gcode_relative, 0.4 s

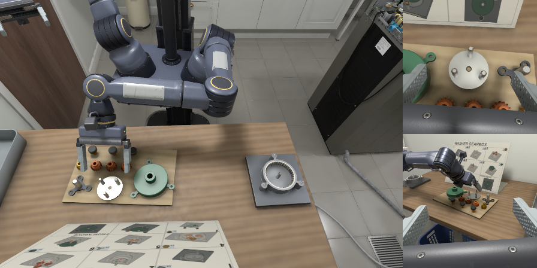R 230 -392 1132, 74 66 -12, 67 -75 4, 110. L 581 -76 948, 66 6 -75, 9 -100 0, 110. Base. Camera 842 196 1543, -57 -2 -82, -10 99 5

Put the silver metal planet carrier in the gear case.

T2 G91 G1 X13.4 Y1.5 Z-27.1 A0.0 B-0.4 C0.0 S72.0
